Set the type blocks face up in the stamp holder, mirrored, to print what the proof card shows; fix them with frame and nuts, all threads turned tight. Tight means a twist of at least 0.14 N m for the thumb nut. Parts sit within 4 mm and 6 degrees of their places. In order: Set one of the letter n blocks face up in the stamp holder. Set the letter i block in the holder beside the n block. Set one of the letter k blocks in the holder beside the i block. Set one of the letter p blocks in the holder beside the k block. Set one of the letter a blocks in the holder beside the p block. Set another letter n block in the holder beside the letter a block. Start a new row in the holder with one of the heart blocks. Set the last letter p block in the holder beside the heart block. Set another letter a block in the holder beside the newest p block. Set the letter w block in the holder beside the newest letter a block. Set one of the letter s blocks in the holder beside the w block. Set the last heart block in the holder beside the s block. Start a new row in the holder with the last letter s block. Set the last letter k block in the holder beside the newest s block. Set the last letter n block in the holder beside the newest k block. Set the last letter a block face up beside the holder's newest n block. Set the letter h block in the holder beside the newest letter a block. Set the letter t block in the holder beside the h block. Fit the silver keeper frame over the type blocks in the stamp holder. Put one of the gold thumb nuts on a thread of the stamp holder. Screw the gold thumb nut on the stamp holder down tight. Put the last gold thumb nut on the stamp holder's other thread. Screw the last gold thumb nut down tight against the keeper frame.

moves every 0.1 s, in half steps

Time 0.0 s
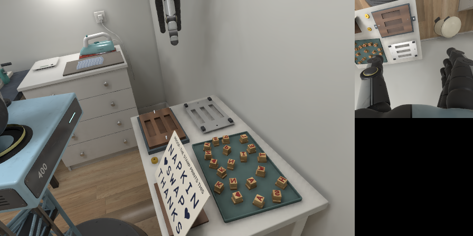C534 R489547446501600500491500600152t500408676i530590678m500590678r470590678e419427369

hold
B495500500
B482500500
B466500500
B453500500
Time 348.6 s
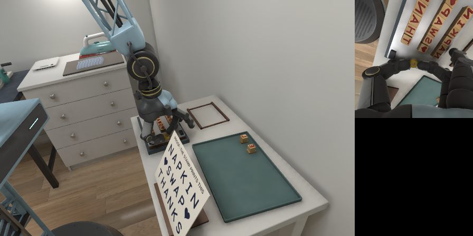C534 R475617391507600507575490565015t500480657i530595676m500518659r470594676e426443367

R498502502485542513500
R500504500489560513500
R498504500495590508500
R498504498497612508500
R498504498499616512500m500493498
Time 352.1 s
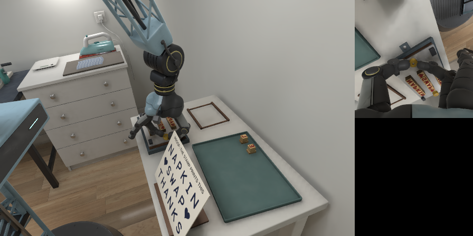C534 R474617391486599504405485529015t500479658i530609669m500517659r470608670e443451340

R500502498512590523500i500492505r500493504
R498502498509610515500i500492505r500493504
R496502500504618506500i500492504r500493504
R494502500500620502500i500492504m500493496r500494503
R494504502500620502500
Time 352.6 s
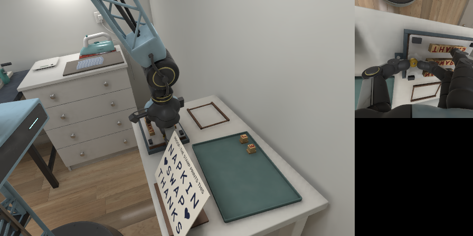C534 R475617390493597523472476593015t500479657i530597675m500517660r470599675e440449335

R494504502500618502500
R494504502500606500500r500497501
R496504504496582502500
R496502504492562505500
R496502504490554505500e471490581
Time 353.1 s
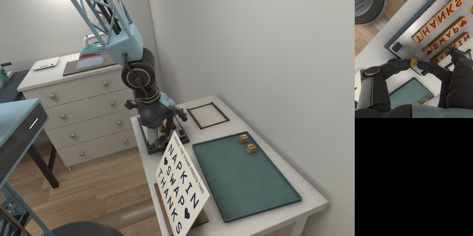C534 R475617390510598519544478587015t500479658i530597675m500517659r470595676e432443349

R496504504488552505500
R496504504487548509500e473500585
R498504504487544513500
R498502502485544515500e482508570
R498502502485544513500
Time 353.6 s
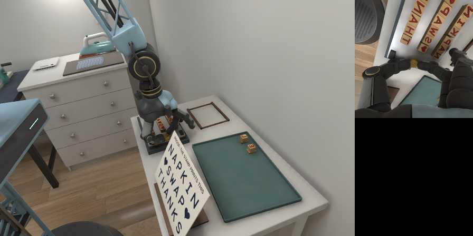C534 R475617391506600506577491564015t500480658i530595676m500518659r470595676e426443366

R498502502485546513500e489512561
R498504500491570511500
R498504500495598508500
R498504498499614510500
R498504498499612514500t500503499m500494498
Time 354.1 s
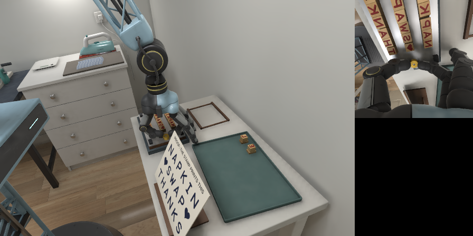C534 R475617391498600500600502494015t500481657i530595676m500519659r470595676e423445379

R498504498501576512500t500501500m500497499
R496504498500528504500t500499500m500499500
R494504499500468494500m500500501
R494504498499418488500t500498500m500501500
R496504500499390490500
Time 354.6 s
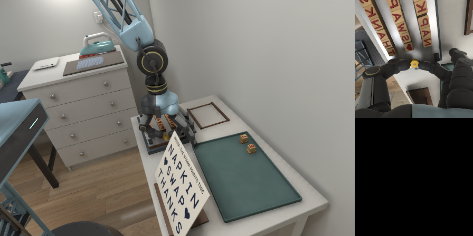C534 R475617390500600500600500508018t500480658i530595676m500521659r470595676e423445380

R498502500499386492500m500499500
R500502500503408492500
R498500498509436487500e510490449
R500500496513452485500e510490447
R498502498515456485500m500499500e515492439
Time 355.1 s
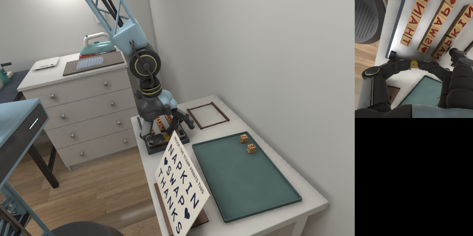C534 R475617391508599507572490569017t500480657i530595676m500519659r470595676e425443368

R500504498515456487500t500499501e524496428
R502502496513454489500t500499501e528500421
R502500498511452493500t500499501e529504419
R502500498512450495500e531510417
R500502498512448497500e531514419
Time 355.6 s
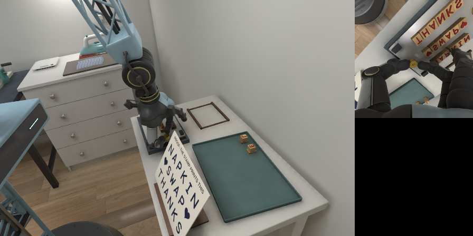C534 R474617391509597520536478590017t500478658i530598675m500519659r470595676e431443350

R502502498508428497500i500494503
R504502500504402500500i500495502
R506502500502388500500i500499501
R506502498500384502500i500499500e543534460
R504500500498384500500
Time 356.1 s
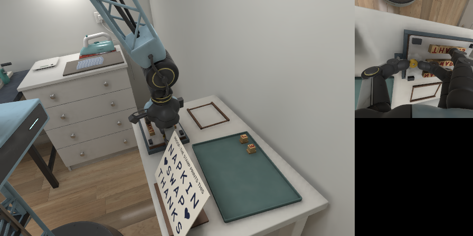C534 R474617390489597522452475584018t500478658i530595676m500519659r470595676e440449335

R502500502498384500500i500522487m500501502r500522487
R500502500491386493500i500530481m500497501r500529481
R498500500486392481500t500502499i500524484m500499500r500524484
R496500504488426481500t500504498i500506495m500496498r500507495
Ri500496503r500494504
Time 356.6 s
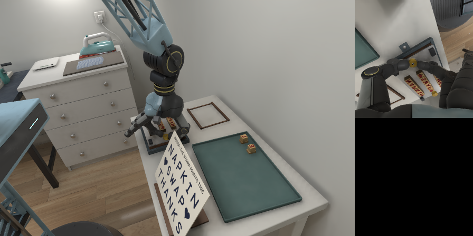C534 R474617390487599503403487521016t500478658i530621660m500517659r470622660e443452338

R500500500498496498500t500505498i500492506m500497499r500493505
Ri500492506m500498499r500492506
Ri500492506r500493505
R500500500505532508500i500494504
R502498500510570519500i500496503r500495503
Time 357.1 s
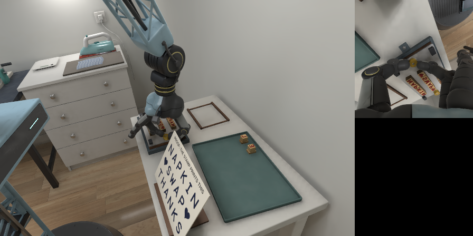C534 R474617391485599506407484534015t500478658i530610668m500517659r470610668e443452338

R502498500512598519500i500497502m500497499r500497502
R498498500507610509500t500505498i500496502m500496498r500495503e483484489
R496498502502616504500t500505498i500496502m500494497r500494504
R496500502502616502500t500506498i500495503m500493497r500493504
R496502502502614500500t500507497i500493504m500495498r500493504
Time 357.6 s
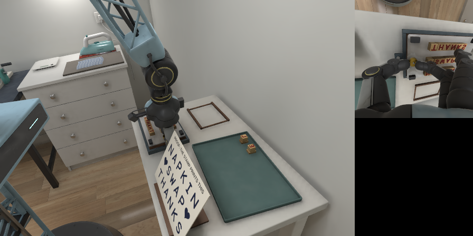C534 R475617390495597524477476594009t500479658i530604672m500512657r470602673e440449336

R494502504502612500500i500493504
R493500507498598500500r500495502
R497500506498560500500i500496502
R498500506498522500500t500502500i500526482m500505504r500526482
Rt500503500
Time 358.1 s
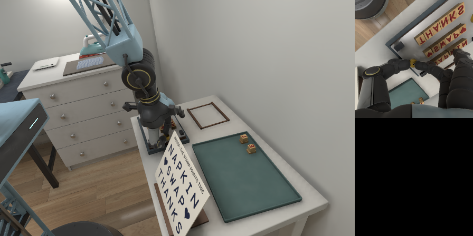C534 R474617390509597522531476592009t500480658i530603673m500512657r470602672e433444345

Rt500504500i500520485m500504503r500520486
R500500500500500500500t500504499i500508494m500504503r500508494
R500502500t500505499m500504503
Rt500505498m500504503
hold
Rm500504503
R500500500t500505497
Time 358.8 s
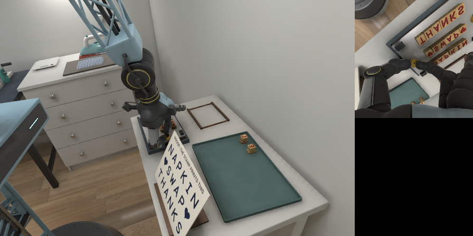C534 R474617390509597522531476592010t500481659i530625657m500514659r470625657e433443345

hold
Rm500504503
hold
Rm500504503
Rt500499498m500508503
Rt500495498m500512502
Rt500494498m500512502
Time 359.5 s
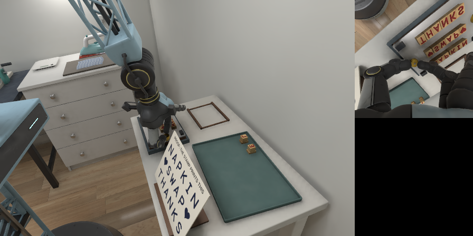C534 R474616390509597522531476592016t500481657i530625657m500520661r470625657e432443345

Rt500494500m500507501
Rm500499499
Rt500498501m500496498
R502502502502498500500t500499501m500495498
R504504506t500500501m500498499
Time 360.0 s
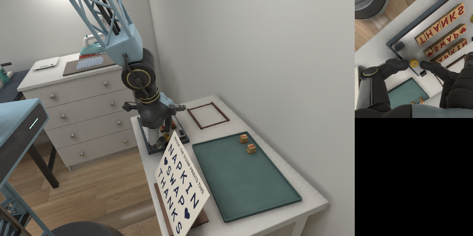C534 R474617390509597523531476592025t500476657i530625657m500524660r470625657e433444344

R502504506500516502500t500502501m500496500
R500502506498542502500t500501500i500498502m500497499r500499501
R498500504498544500500t500503499i500493506m500494497r500496504
R498502502498524500500t500504499i500493506m500494497r500491507
R500502500i500492506m500495498r500491507
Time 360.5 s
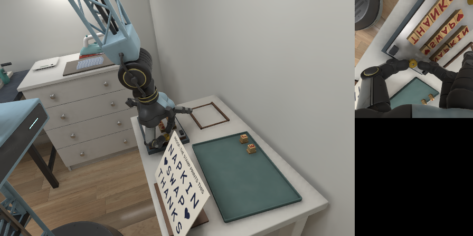C534 R475617391513597520551477583017t500477657i530620661m500517658r470620661e431443351

Rt500505499i500492506m500496499r500492506
Ri500492506m500496499r500492506
Ri500492505m500495498r500492505
Ri500492505m500495498r500492505
Ri500492505r500492505
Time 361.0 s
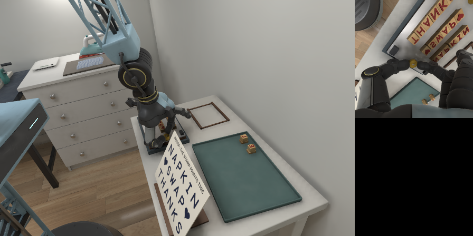C534 R475617391513597519551477583016t500478657i530608670m500517658r470607670e431443352

Ri500492505r500492505
Ri500492504
hold
Rt500506497m500492496r500500499
Rt500509496i500501499m500488494r500502498
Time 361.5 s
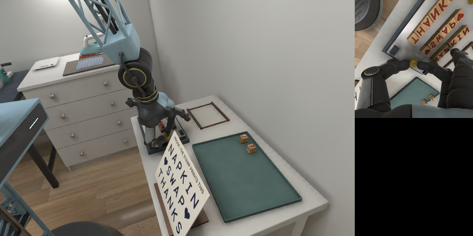C534 R475617391513597519551477583016t500478657i530597675m500517658r470599674e431443352

R500502502500502500500i500503498
R500502502494510502500t500511495m500486493r500501499e494500527
R500502504491518507500i500503499m500485493
R500502504489524509500t500512494i500501500m500484492
R500502504487530511500m500483492e478502574
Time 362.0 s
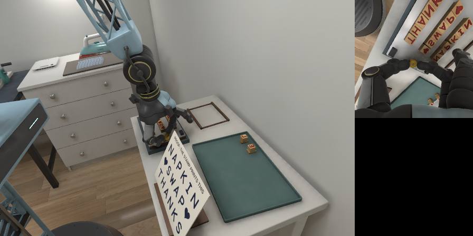C534 R475617391510599512563484576015t500479658i530601673m500517658r470601673e428442360

R500502504485538513500t500513493i500498501m500483491r500499501
R500500502485544513500t500514493i500498501m500482491r500498501e482510570
R498500502487548513500
R498502502491550513500t500515492i500497501m500481490r500497501
R498502502495550508500
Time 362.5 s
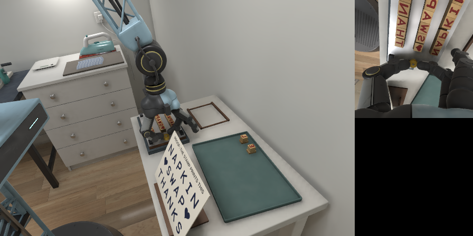C534 R475617391501600501589498545014t500479659i530598675m500517658r470598674e424444375

R498502500496552504500t500515491i500497501m500479489r500497501
R498504500498552502500
R496504500500552502500t500515490i500498501r500498501
R496504500500552504500
R496504502500540504500
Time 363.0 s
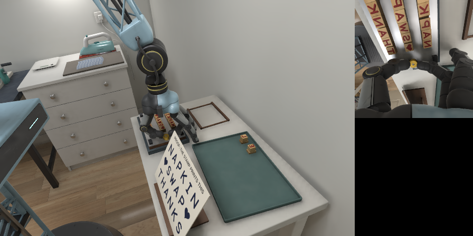C534 R476617391500600500600500502014t500480659i530595676m500517658r470595676e422445381

R496504502498520502500
hold
hold
R494504502500502502500
R494504502500516504500
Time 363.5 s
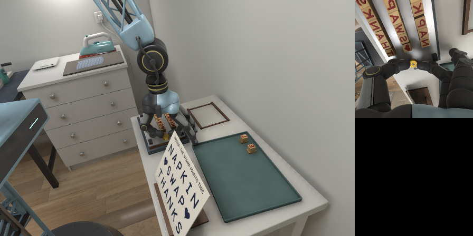C534 R476617391499600500600501496014t500480659i530595676m500517658r470595676e422446382

R496504502500528506500m500480490
R496504500503536508500
R494504500503534508500
R494504502500522506500e501506512
R494504502500510502500
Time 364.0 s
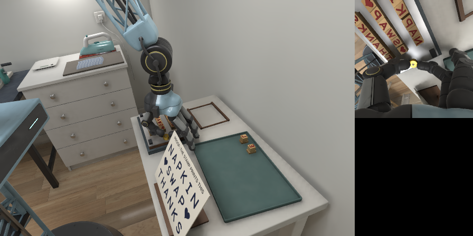C534 R476617390495600501596505472014t500480659i530595676m500517658r470595676e422447384

hold
hold
R500500500500500500500
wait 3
R500500500
hold
hold
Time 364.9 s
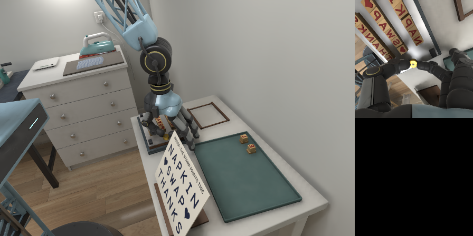C534 R476617390496600502596504471014t500480659i530595676m500517658r470595676e422447384

hold
Rm500481491
Rt500507495m500491496
Rt500499500m500499500
Rm500501500
Rt500499500
Rt500499500m500502500
Rt500497500i500502499m500502500r500502499
R498502500500476498500m500501500
R494504502499442492500t500502499i500512494m500502502r500511494
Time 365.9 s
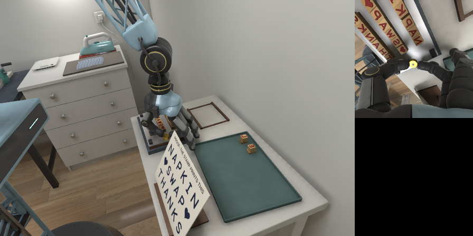C534 R476617390496600501597504476018t500477659i530596675m500519658r470596675e422447384

R492502503499418490500t500505499i500529482m500498502r500529482
R494500500499412492500t500503499m500501501
R500500500500432496500t500503498i500513491m500497498r500514490
R500500498500468500500i500499500m500496497r500497502
Rt500503498i500496503m500496498r500493505
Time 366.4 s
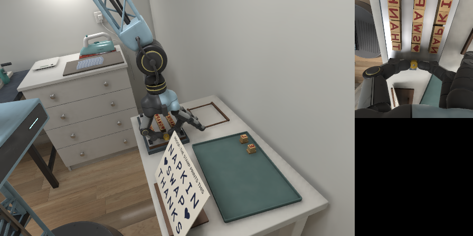C534 R475617391501600500594499535015t500480657i530621661m500518659r470621660e423445378

Rt500502499i500495504m500497499r500492506
Ri500492506m500496499r500493505
Rt500503499i500492506r500493505
Ri500493505m500495499r500493505
R500500498500512500500t500504498i500495503m500494498r500494504
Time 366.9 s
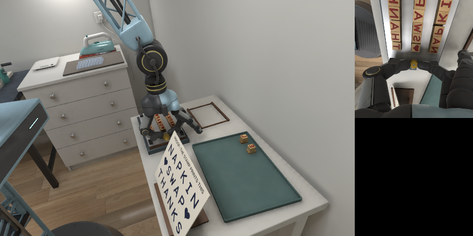C534 R475617391501600500594500534015t500480658i530611668m500518659r470610668e423445378

R500500498500532500500t500505498
R500500496500548502500i500498501m500492497
R500500496500556502500t500506497i500499501
R500502498500544502500m500490496r500501499
R498502500500522502500t500507496i500500499m500489495
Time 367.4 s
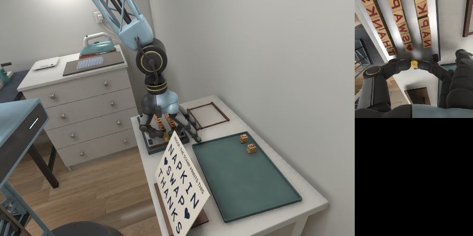C534 R475617390500600500600500501014t500481658i530608670m500519660r470606671e422445381

Ri500500499
Ri500500499m500488494
Rt500508496m500487494
R498502498500508502500i500499501m500486493r500499501
R498502498500522504500
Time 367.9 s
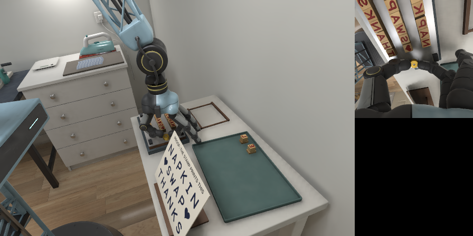C534 R475617391499600500600501496014t500481658i530607669m500519660r470607670e422446382

R498502498500534506500t500509495i500498502m500485493r500498502
R498502498501538508500i500497502m500484492r500497502
R498502498500528506500
Rt500510494i500497502m500483491
Rt500511493i500497502m500482491r500498501
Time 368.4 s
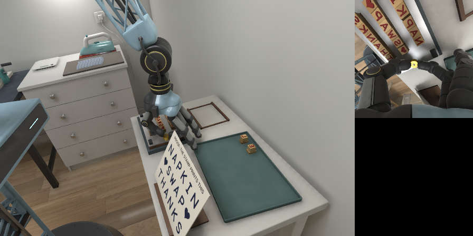C534 R476617391495600501596505471014t500481658i530604672m500519660r470604672e422447384

hold
R500500500t500512493i500497501m500481490r500497501
Rm500480489r500496502
Rt500513492i500497501r500496502
hold
Rt500514491i500497502m500478488r500496502
Rt500508495i500499501m500487494r500499501
Rt500501500i500501500m500499500r500501499
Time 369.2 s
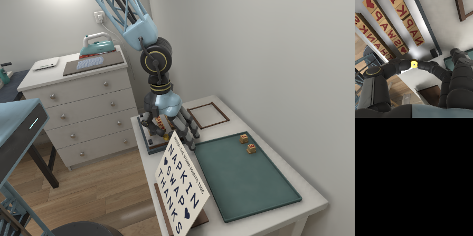C534 R476617391495600501596505471014t500481658i530598675m500518660r470598675e422447384

Rt500499500i500502499m500501500
Ri500501499
Rt500498500m500502500
Rt500498500
Rt500496500m500504500
Rt500496500i500509495m500502500r500509496
Ri500515491m500501500r500517490
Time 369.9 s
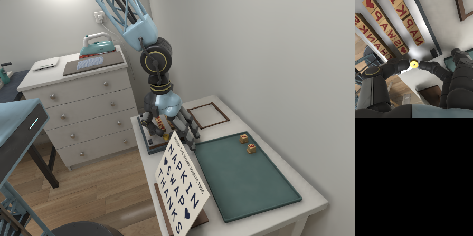C534 R476617391495600501596505471020t500478658i530599674m500522660r470599674e422447384

Ri500516490r500518488
R498494498i500514490r500514490
R496482498i500511492r500510492
R496460498t500497500i500508494m500503501r500506495
R494434502500498500500t500493500i500505496m500506501
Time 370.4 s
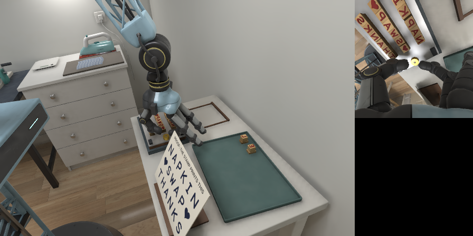C534 R475613391495600502596505471023t500476658i530623659m500522660r470621660e419445382

R487414515500486498500t500490500m500509500r500504496
R473402536498466496500t500489501m500511501
R457402558498446496500r500505496
R444406577498430494500t500495501
R446420575500430494500r500503497
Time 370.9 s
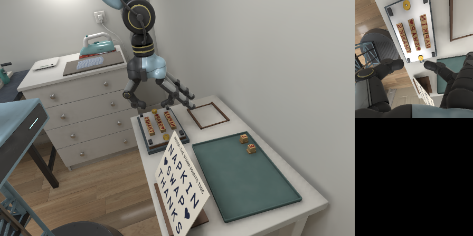C534 R467590401499600500600501505047t500464659i530624657m500535661r470624657e399432375

R458442556500448496500
R479468532500470498500
R491488515
R498496504
hold
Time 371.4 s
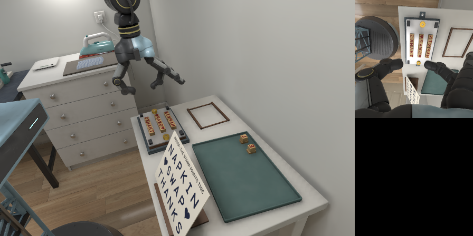C534 R461581410501600500595499531049t500463659i530624657m500535661r470625657e391428371

hold
hold
hold
hold
hold
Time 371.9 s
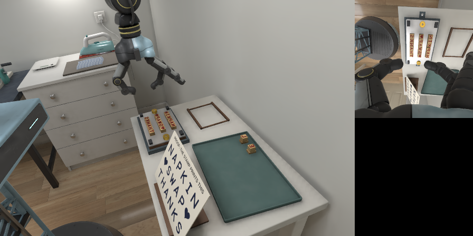C534 R461581410501600500595499530049t500463659i530624657m500535661r470625657e391428371

hold
hold
hold
hold
hold
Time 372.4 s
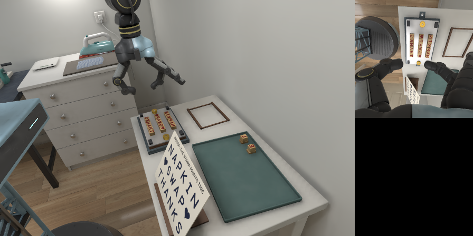C534 R461581410501600500595499530049t500463659i530624657m500535661r470625657e391428371

done
